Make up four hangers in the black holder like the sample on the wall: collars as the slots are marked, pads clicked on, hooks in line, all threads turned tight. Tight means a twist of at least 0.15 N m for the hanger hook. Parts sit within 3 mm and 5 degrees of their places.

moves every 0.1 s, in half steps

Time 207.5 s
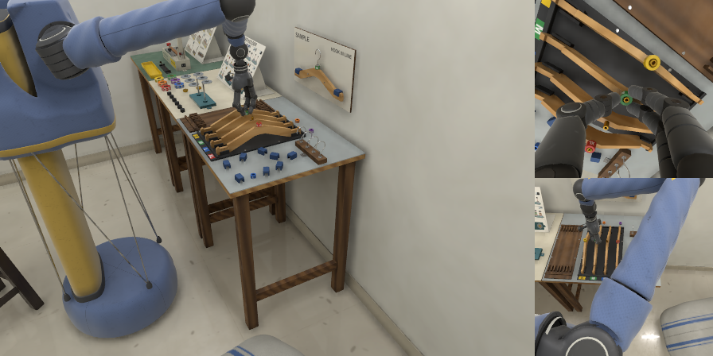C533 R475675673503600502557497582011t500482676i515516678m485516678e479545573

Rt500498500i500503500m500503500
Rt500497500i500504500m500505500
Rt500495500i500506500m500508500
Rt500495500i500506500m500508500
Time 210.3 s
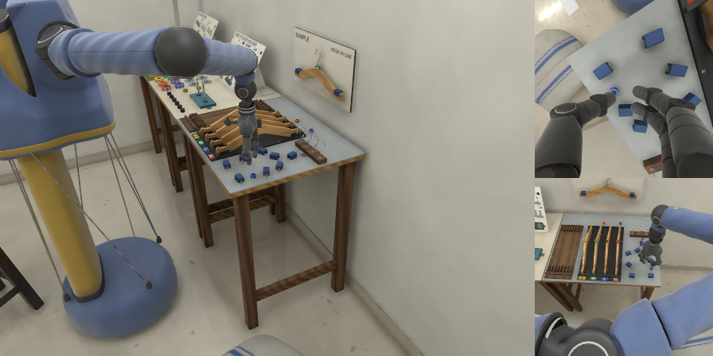C533 R483685582499600501511499599025t500476676i515523678m485524678e453558488

R502530457497494499500e479520469
R499524479497496499500
hold
hold
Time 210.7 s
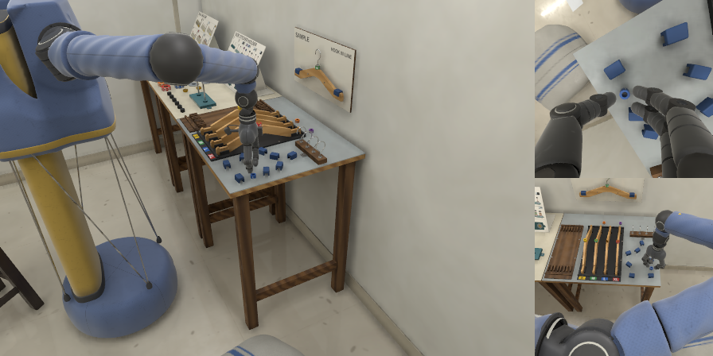C533 R484689577500600500508500600025t500476676i515523678m485524678e450561485

hold
hold
R498500501500494500500
R500502500500488500500
R503504501500480500500
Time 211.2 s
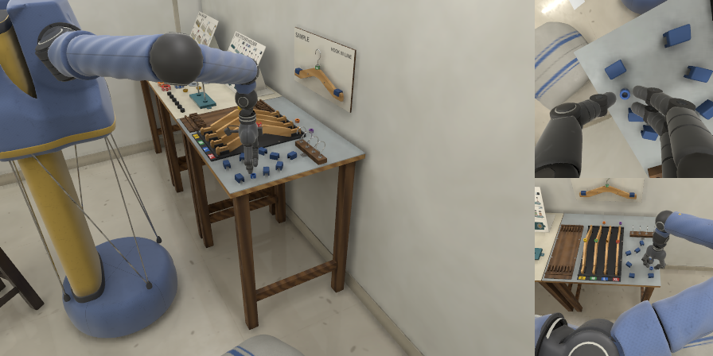C533 R484690577500600500504500600025t500476676i515523678m485524678e450561485

R503504501500476500500e501518496
R504508501500476500500
R504512499500478500500e501524496
R502520499500484500500e501522497
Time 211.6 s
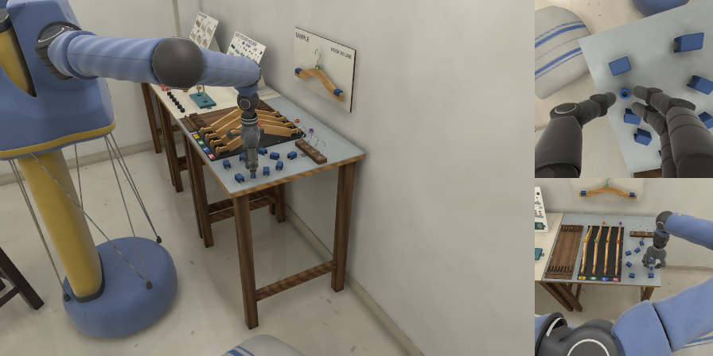C533 R485692577500600500486500599025t500476676i515523678m485524678e451564485

R498526501502490499500e499516498
R499526503
R498520501
R496510501
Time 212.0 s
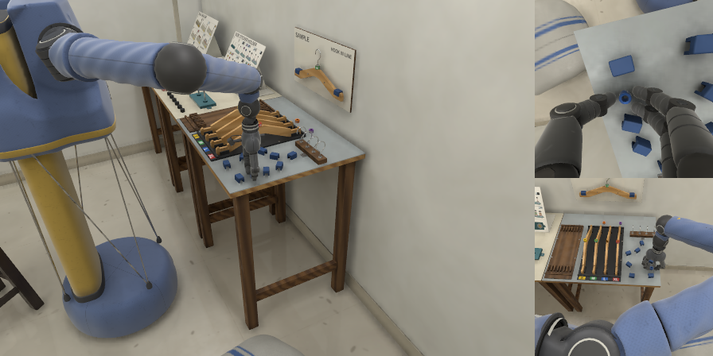C533 R486698577500600500482500598025t500476676i515523678m485524678e451567485

R496502501
hold
Rt500499501
Rt500503501i500497501m500497501
Rt500504500i500496500m500496500
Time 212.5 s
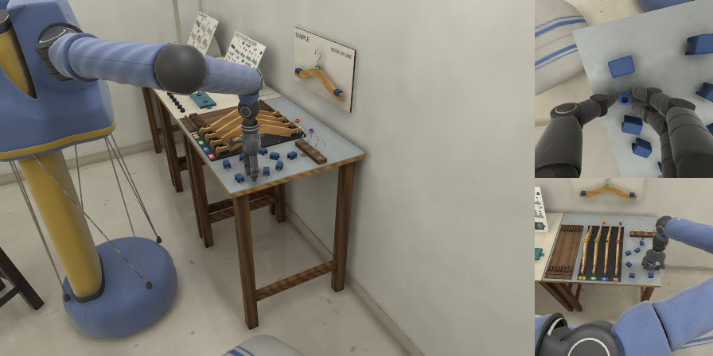C533 R485698577500600500482500598024t500476677i515523678m485523678e451567485

Rt500505500i500495500m500495500
Rt500505500i500494500m500495500
Rt500505500i500495500m500495500
Rt500505500i500495500m500495500
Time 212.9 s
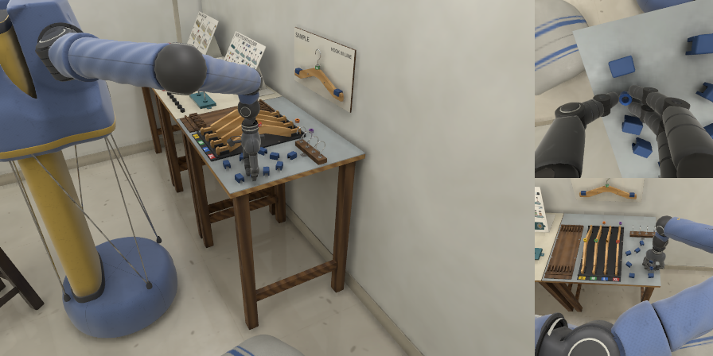C533 R485698577500600500482500598014t500481677i515516678m485518678e452567485

Rt500501500i500494500m500499500
R498500501500500500500t500502499i500499499m500499499
Rt500507497i500496498m500495498
Rt500513495i500492496m500490496
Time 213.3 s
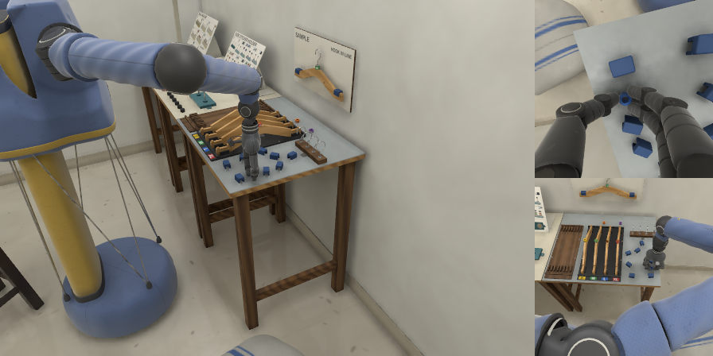C533 R485698577500600500482500598011t500482677i515514678m485517678e452567486

R497496503t500516493i500489495m500487495
R497484503t500515494
R497472505
R496466518
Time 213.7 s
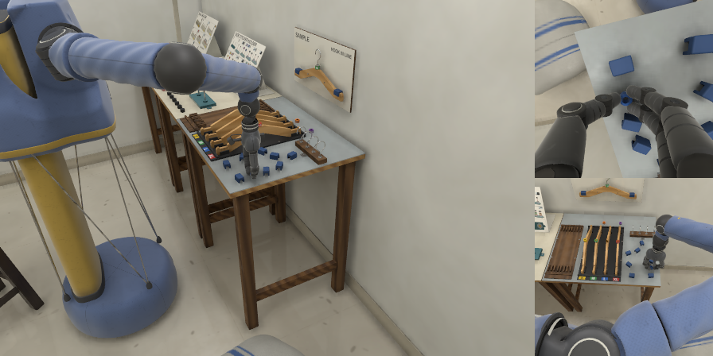C533 R485696577500600500482500598008t500484676i515513677m485516678e451566485

R496464537
R496462563
R496460582e542472562
R493458593e546468573
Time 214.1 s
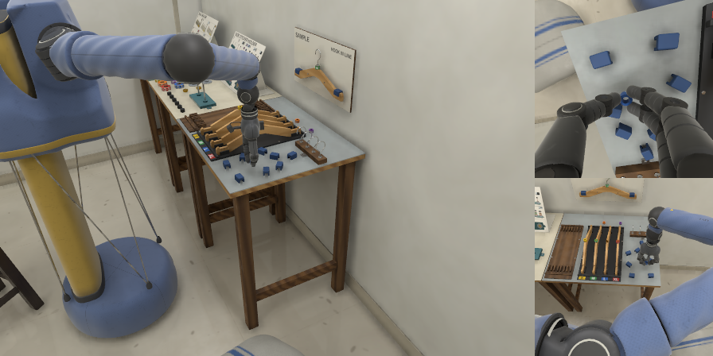C533 R485688589500600500482500598008t500484676i515513677m485516678e457562494

R494456597e544470580
R493456597e540472582
R493454597
R494454597
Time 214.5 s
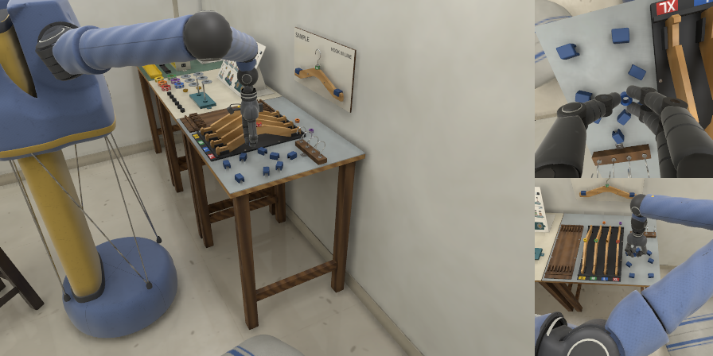C533 R484679610500600500482500598008t500484676i515513677m485516678e466554512

R494456597
R493454599500500500500e528472583
R493456599e525470587
R493454599e520474586
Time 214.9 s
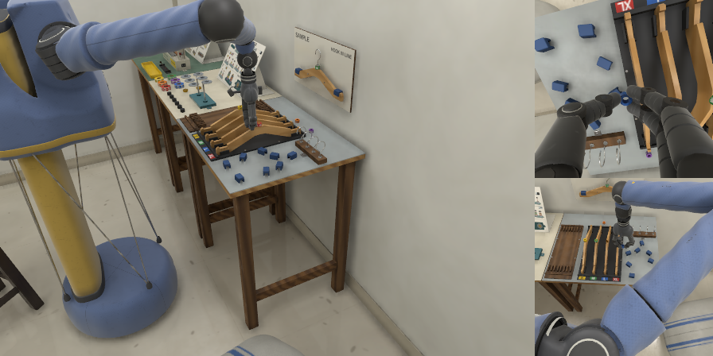C533 R484670631500600500482500598008t500484676i515513677m485516678e473548531

R493456597e516472585
R493460591e506450589
R494466584e503450583
R495476567e503474560
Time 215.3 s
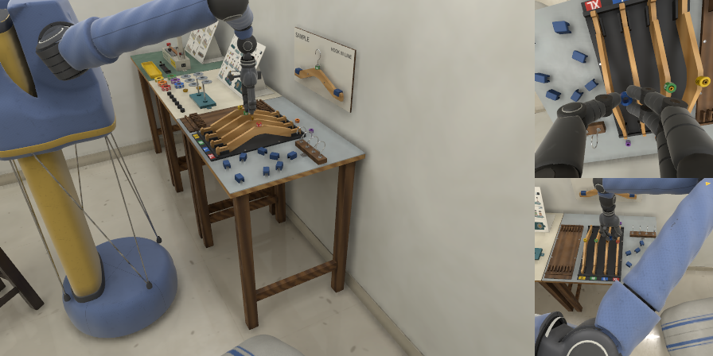C533 R483662651500600500482500598008t500484676i515513677m485516678e475538551

R495488548
R496494527
hold
hold
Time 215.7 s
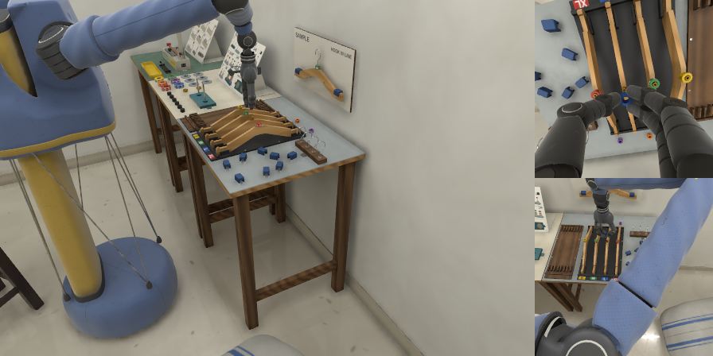C533 R482661658500600500482500598008t500484676i515513677m485516678e475537557

hold
R499516498503500497500
R501536497506500494500
R501542497504500494500
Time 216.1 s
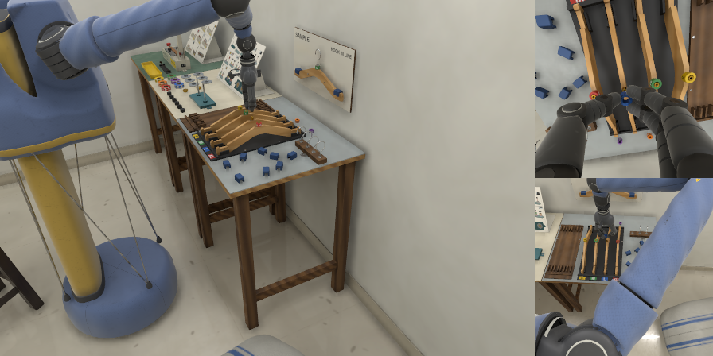C533 R483665657502600502482498598008t500484676i515513677m485516678e476540555

R497536499
R496526501
R496518501e503512503
R496512501
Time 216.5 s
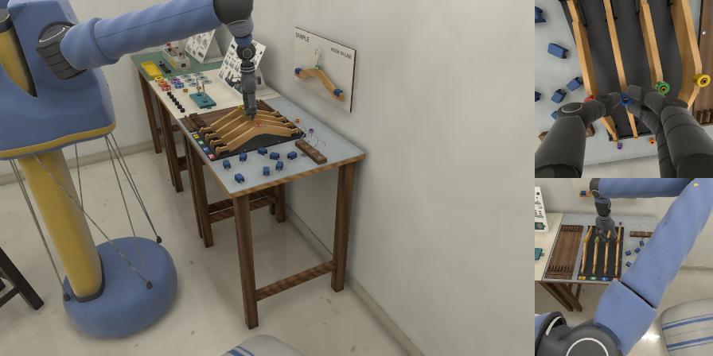C533 R483671657503600503482498598008t500484676i515513677m485516678e477544556

R496512501i500490497m500486495
R498514501
R498512501
hold
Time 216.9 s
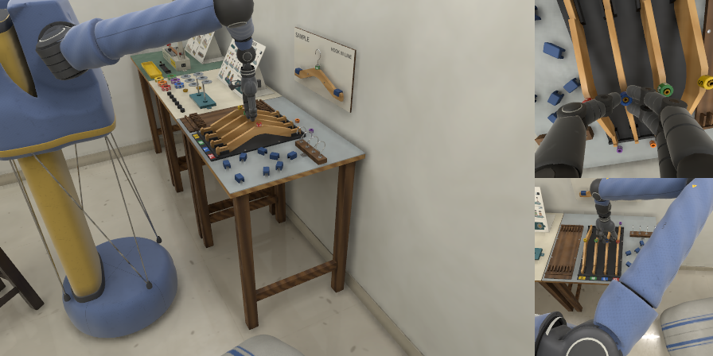C533 R483675657503600503482498598008t500484676i515513678m485516678e478546556

R496500501
hold
hold
Rt500507497i500495498m500493497
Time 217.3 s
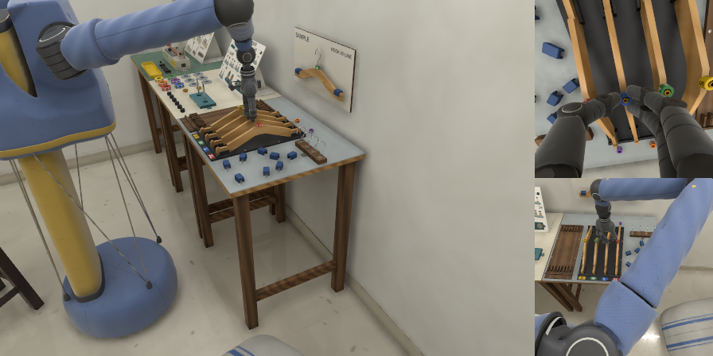C533 R483675657503600503482498598008t500484676i515513678m485516678e478546556

Rt500501500i500499500m500499500
Rt500499500i500502500m500501500
Rt500498500i500503500m500503500
Rt500497500i500504500m500504500
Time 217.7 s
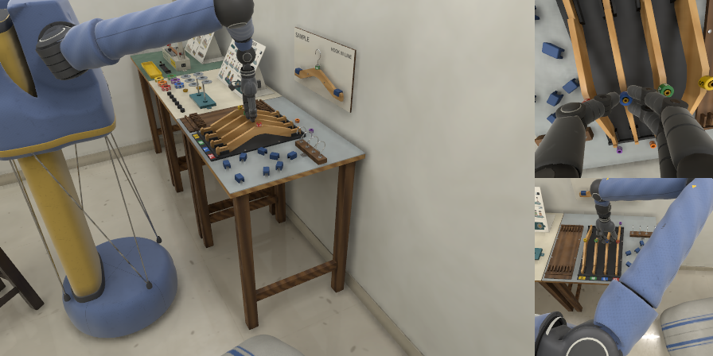C533 R483675657503600503482498598013t500481676i515515678m485518678e478546556

Rt500492500i500510500m500508500
Rt500491500i500511500m500508500
Rt500494500i500508500m500505500
hold
